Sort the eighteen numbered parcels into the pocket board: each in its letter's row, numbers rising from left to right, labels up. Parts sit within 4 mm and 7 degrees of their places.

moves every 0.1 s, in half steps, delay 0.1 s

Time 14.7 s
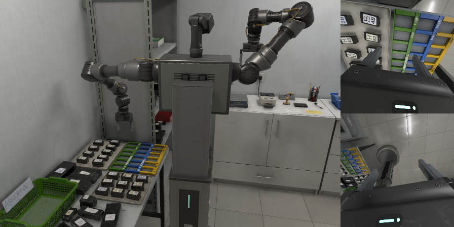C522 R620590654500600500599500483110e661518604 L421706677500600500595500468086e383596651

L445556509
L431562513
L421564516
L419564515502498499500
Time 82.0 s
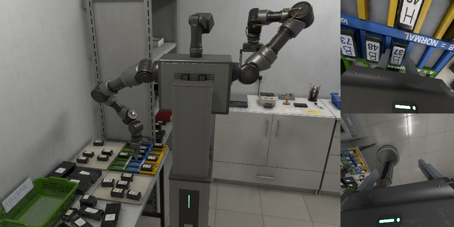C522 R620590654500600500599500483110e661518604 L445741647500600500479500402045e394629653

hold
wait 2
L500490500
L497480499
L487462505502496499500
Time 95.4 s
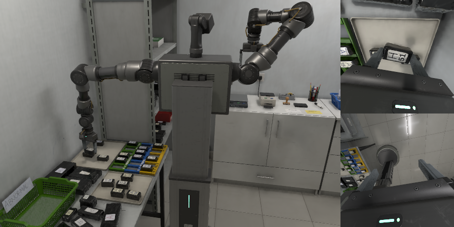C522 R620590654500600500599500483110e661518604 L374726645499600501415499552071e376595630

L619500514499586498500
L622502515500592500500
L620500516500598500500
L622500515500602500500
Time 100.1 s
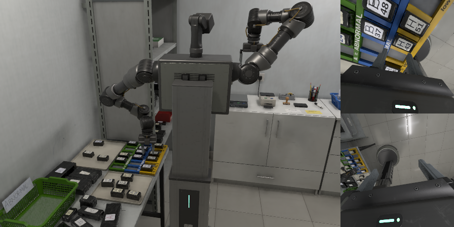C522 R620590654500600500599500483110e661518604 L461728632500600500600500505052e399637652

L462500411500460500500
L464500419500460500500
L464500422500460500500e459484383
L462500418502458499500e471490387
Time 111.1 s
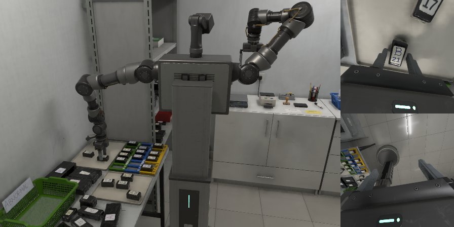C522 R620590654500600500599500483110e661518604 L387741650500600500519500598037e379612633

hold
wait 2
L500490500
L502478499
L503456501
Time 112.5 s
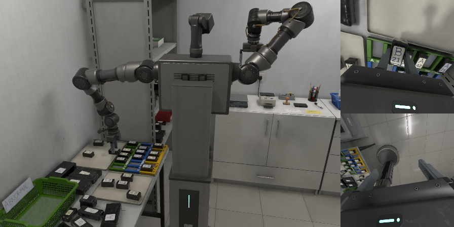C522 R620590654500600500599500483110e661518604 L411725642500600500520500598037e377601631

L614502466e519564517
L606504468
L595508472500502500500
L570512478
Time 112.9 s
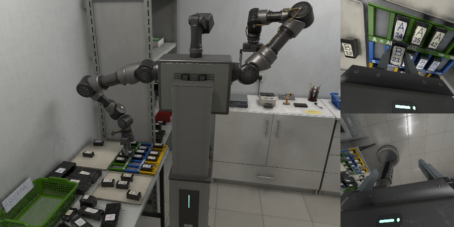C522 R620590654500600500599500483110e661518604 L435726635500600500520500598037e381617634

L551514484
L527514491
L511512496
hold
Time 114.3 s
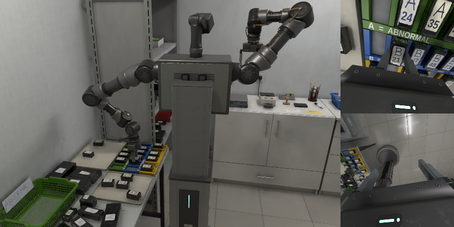C522 R620590654500600500599500483110e661518604 L442738633500600500521500598037e387629634

L500520500
L500512500500500500509
hold
L500502500
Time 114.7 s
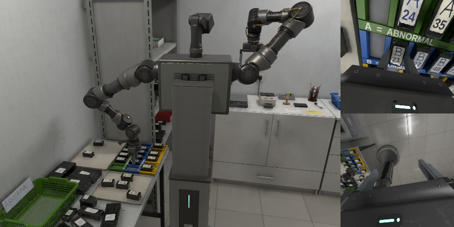C522 R620590654500600500599500483110e661518604 L442740633500600500521500598041e388631634

hold
hold
hold
L500490500
L501476497
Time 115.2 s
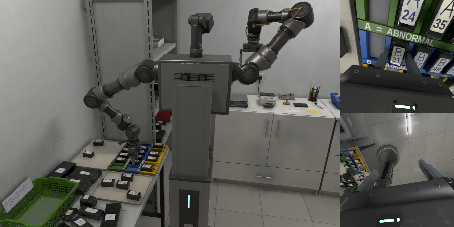C522 R620590654500600500599500483110e661518604 L442741633500600500521500598046e388631634

L497458483
L495448464500500500506
L487448431
L484460405
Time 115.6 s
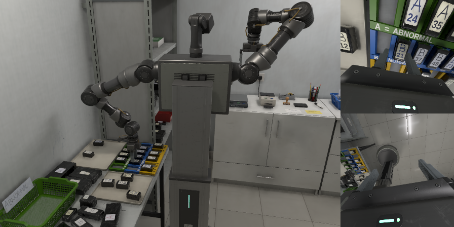C522 R620590654500600500599500483110e661518604 L441732628500600500521500598046e385626633

L482476386
L480490382500498500500
L479502389
L480508405
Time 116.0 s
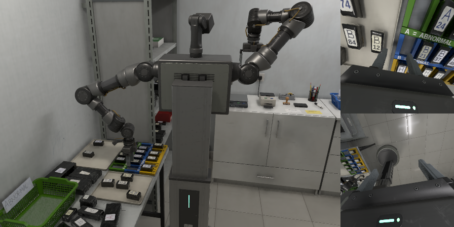C522 R620590654500600500599500483110e661518604 L437728607500600499520501598052e381622622

L486514429
L491516452e509520476
L498516476500498500500
L498512492
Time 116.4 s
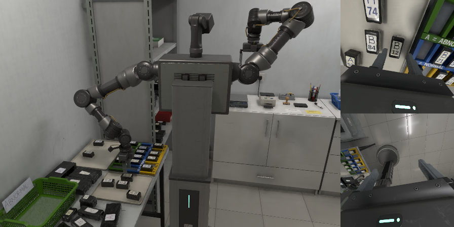C522 R620590654500600500599500483110e661518604 L435731593500600500520500598052e382626613

L500508500
hold
hold
hold
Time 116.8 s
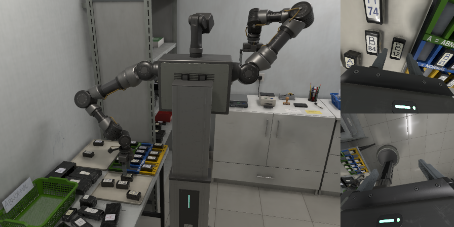C522 R620590654500600500599500483110e661518604 L435732593500600500519500598052e382627613

hold
L502514499
L502528499
L503538501
L500536500
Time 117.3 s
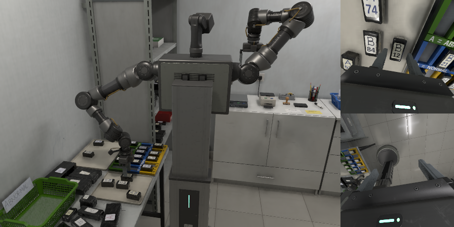C522 R620590654500600500599500483110e661518604 L435736593500600500519500598052e383628613

L500530500
L500520500500500500482
L500512500
hold
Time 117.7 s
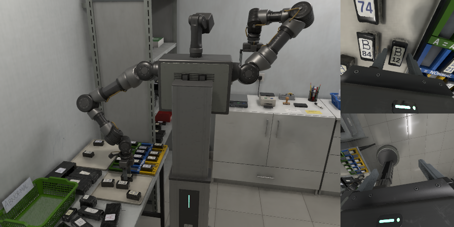C522 R620590654500600500599500483110e661518604 L435741593500600500519500598052e385632613

hold
L500500500
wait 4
L500488500
L500474500
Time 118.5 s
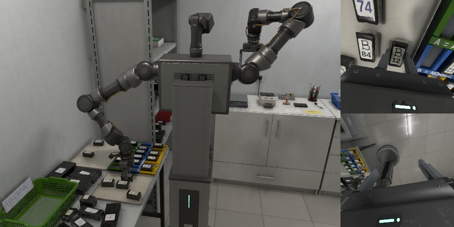C522 R620590654500600500599500483110e661518604 L435741593500600500519500598037e385632613

L501452502
L503436512
L505434541
L510448573
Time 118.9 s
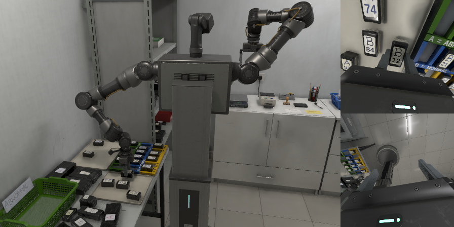C522 R620590654500600500599500483110e661518604 L435731595500600499519501598037e382625614

L515472598502502499500
L515492600
L511506586500502500500
L506510561
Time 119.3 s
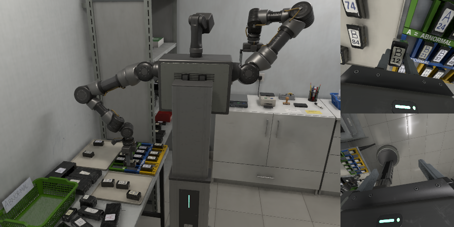C522 R620590654500600500599500483110e661518604 L438726610500600500520500598037e381621622

L504512530500502500500
L502512511
hold
hold
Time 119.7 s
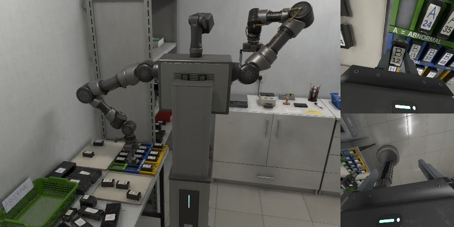C522 R620590654500600500599500483110e661518604 L439729618500600500521500598037e382622627

hold
hold
hold
hold
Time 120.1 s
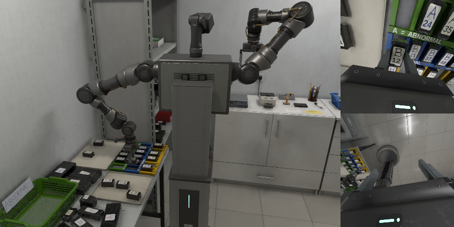C522 R620590654500600500599500483110e661518604 L439729619500600500521500598037e382622627

L502514499
L500530500
L500542500
L500540500
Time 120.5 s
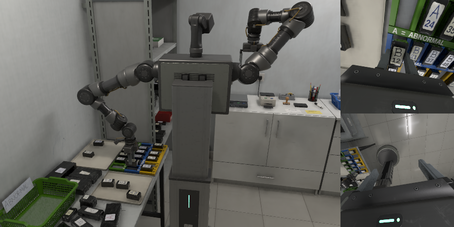C522 R620590654500600500599500483110e661518604 L439733618500600500521500598037e382624626

L500536500
L500530500
L500522500e510516508
L503512501498500501509e507512508
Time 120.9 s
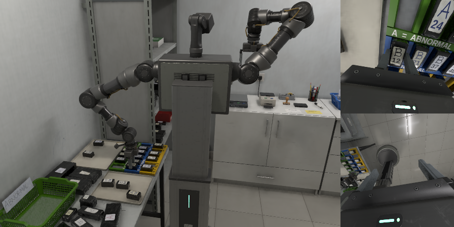C522 R620590654500600500599500483110e661518604 L439740618500600500521500598037e385629626

Le503506505
L500502500
hold
hold
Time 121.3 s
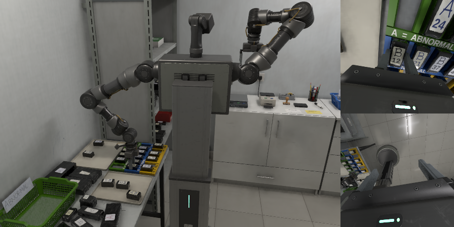C522 R620590654500600500599500483110e661518604 L439740619500600500521500598037e385630627

hold
hold
hold
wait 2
L500488500
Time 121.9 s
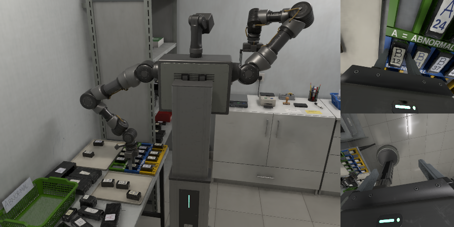C522 R620590654500600500599500483110e661518604 L439741618500600500521500598046e385630627

L498474497
L495456480
L493446456502498499506
L487450422
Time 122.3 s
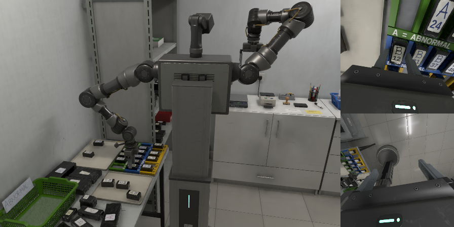C522 R620590654500600500599500483110e661518604 L438735616500600500521500598046e383625625

L483462396500498500500
L481478379500498500500
L477492377
L476502384503496501500
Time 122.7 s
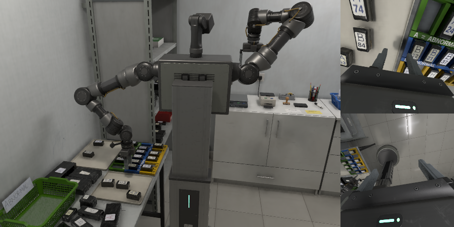C522 R620590654500600500599500483110e661518604 L436728599500600499520501598052e381623617

L479508396
L486514420e514524457
L490518443500498500500
L496518473
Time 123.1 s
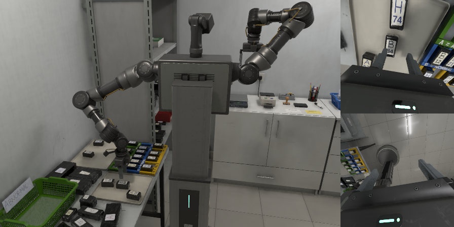C522 R620590654500600500599500483110e661518604 L431730577500600501518499598052e384628604

L497512488
hold
L500502500
hold
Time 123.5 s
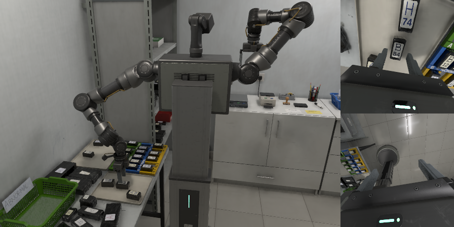C522 R620590654500600500599500483110e661518604 L431732575500600500517500599052e384629603

hold
hold
L501514502
L504528502
L504538502
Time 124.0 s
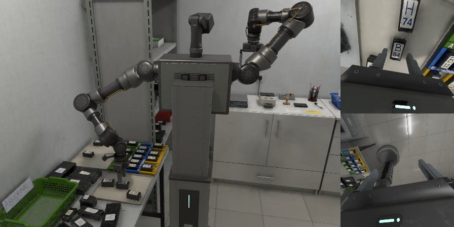C522 R620590654500600500599500483110e661518604 L431734575500600500517500599052e384629603

L503538501
L500532500
L500522500
L500510500498500501500
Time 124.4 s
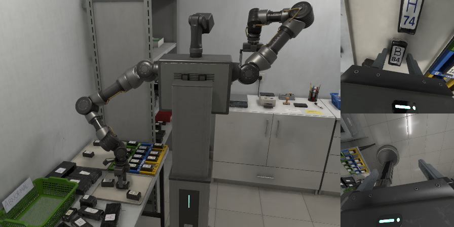C522 R620590654500600500599500483110e661518604 L431741575500600500517500599052e387634602

hold
hold
L501500497500500500482
hold
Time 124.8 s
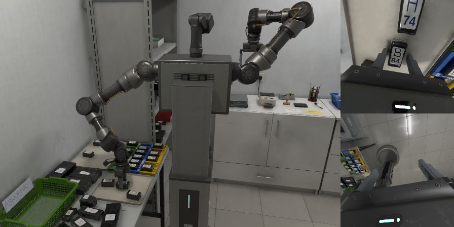C522 R620590654500600500599500483110e661518604 L431741575500600500517500599052e387634603

hold
L500500500
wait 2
L500490500
L500478500
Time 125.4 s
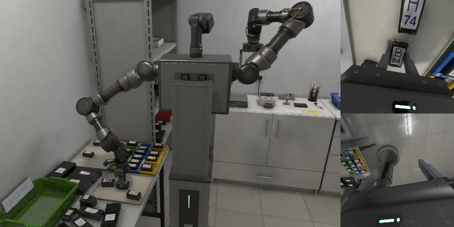C522 R620590654500600500599500483110e661518604 L431741575500600500517500599037e387634603

L499456503
L502440511
L507436535
L513446562
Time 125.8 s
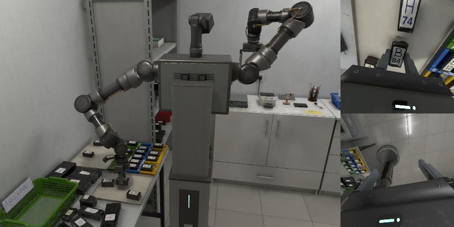C522 R620590654500600500599500483110e661518604 L431734576500600500517500599037e385630603

L517462592
L521478611
L524492620
L523498619
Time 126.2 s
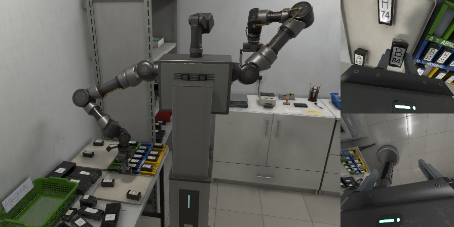C522 R620590654500600500599500483110e661518604 L434726591500600500517500599037e381624611

L523500619500502500500
L523500619
L521500620e512500581
L520500618499502498500e520508581
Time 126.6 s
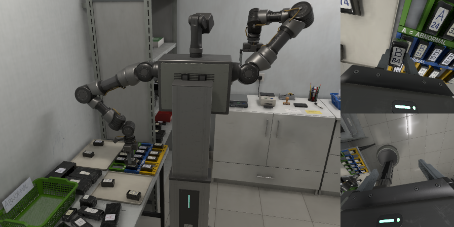C522 R620590654500600500599500483110e661518604 L440726618500600501518499598037e382621629

L520500618
L520500618498502501500
L522500617
L522500617
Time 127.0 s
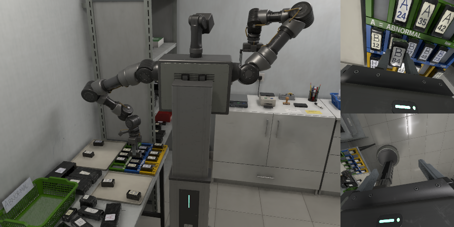C522 R620590654500600500599500483110e661518604 L444726638501600501519499598037e385623639

L521500615498502501500
L523500619
L523500619
L523500614
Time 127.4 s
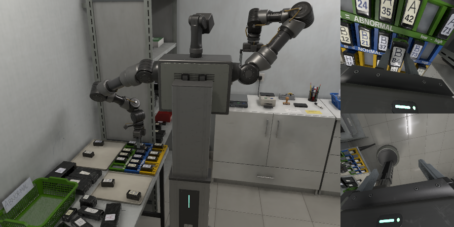C522 R620590654500600500599500483110e661518604 L448725662500600500520500598037e393627652

L521502608501502502500
L518508594
L515512573
L510514550
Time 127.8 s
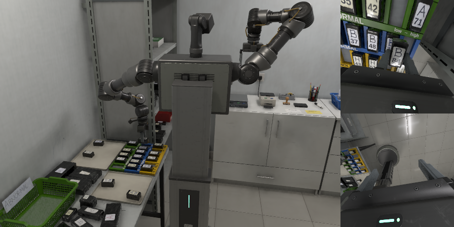C522 R620590654500600500599500483110e661518604 L453727685499600500520500598037e403631664

L506512526
L501510509
L498506501
hold
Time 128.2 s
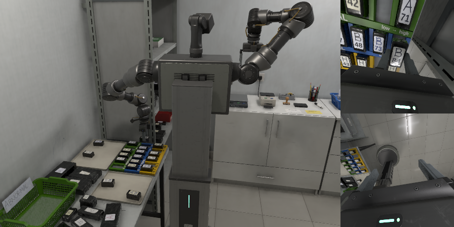C522 R620590654500600500599500483110e661518604 L454729690499600500520500598037e405632666

hold
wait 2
L502514499e504502502
L503530498499502498500e507510500
L502540499e511516498
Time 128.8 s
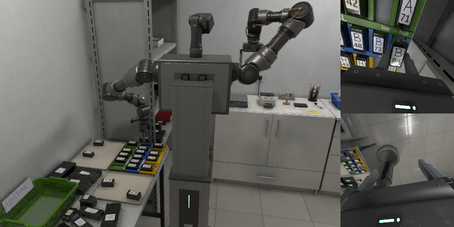C522 R620590654500600500599500483110e661518604 L454731690499600500520500598037e406633666

L500540500
L500536500
L501530497
L499520498
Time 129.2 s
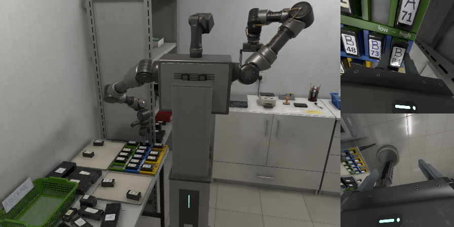C522 R620590654500600500599500483110e661518604 L454738690500600499521500598037e408636665

L500512500502500499510
L500506500500500500509
hold
hold
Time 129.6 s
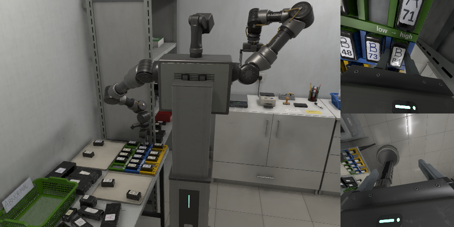C522 R620590654500600500599500483110e661518604 L454741689500600500521500598046e408637665

hold
hold
L500488500
L498476501
L483458503502504499500
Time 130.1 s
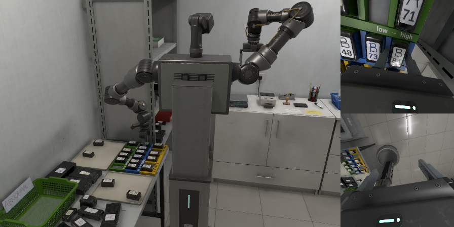C522 R620590654500600500599500483110e661518604 L454739689500600500521500598046e407636665

L462448506500508500540
L429448509500520500500
L405458512500530500500
L387476513500540500500
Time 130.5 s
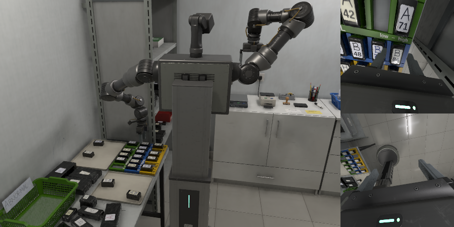C522 R620590654500600500599500483110e661518604 L445730691500600500530500595070e399627662

L382490516500546500500
L379498515500552500500
L380500517500556500500
L380500517501562502500
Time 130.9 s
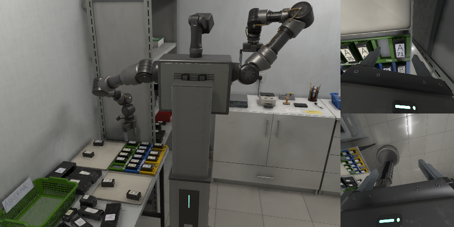C522 R619590654500600500599500483110e661518604 L422728694500600500558500581086e391619656

L380500517501564502500
L381500514500564500500
L379498515500564500500
L379500515500562500500
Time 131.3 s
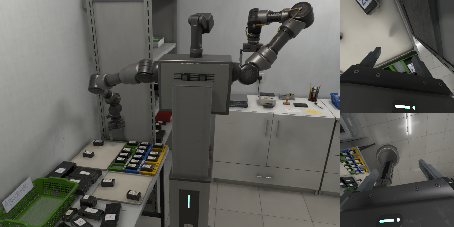C522 R620590654500600500599500483110e661518604 L398728697500600500587500550086e389616654

L382500516501560502500
L391504515501556502500
L406508513500550500500
L429514509500544500500
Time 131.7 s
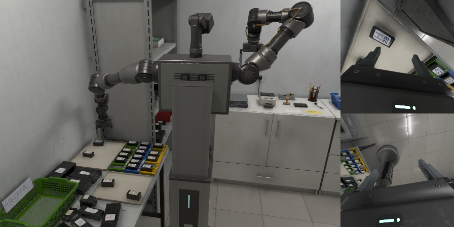C522 R619590654500600500599500483110e661518604 L378728700500600500598500517086e390616656

L450516506501536502500
L474516503501524502500
L488510503501514502500
L498506501
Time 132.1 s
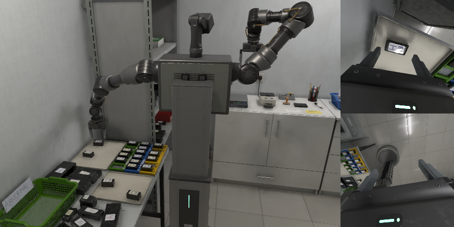C522 R620590654500600500599500483110e661518604 L367731701500600500600500492086e395621661

hold
L500500500500500500500
L500500500
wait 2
L503514501
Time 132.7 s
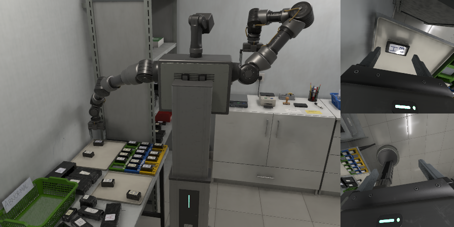C522 R620590654500600500599500483110e661518604 L367732701500600500599500490086e396622662

L503528501
L503538501
L501538502e538540517
L501532502e534536515
